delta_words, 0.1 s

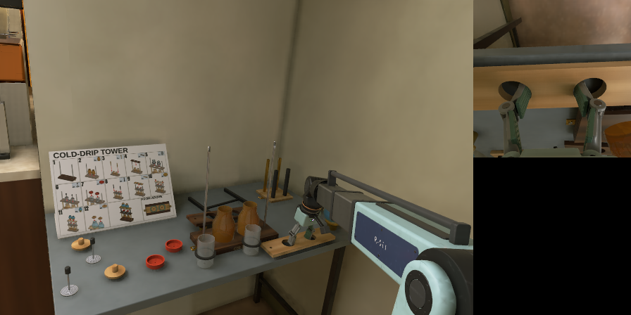R 287 651 1075, -9 98 15, -86 0 -50, 64. Camera 1433, 3 32 95, 100 -9 0

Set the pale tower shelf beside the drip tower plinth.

R left 1 down 1 close 16
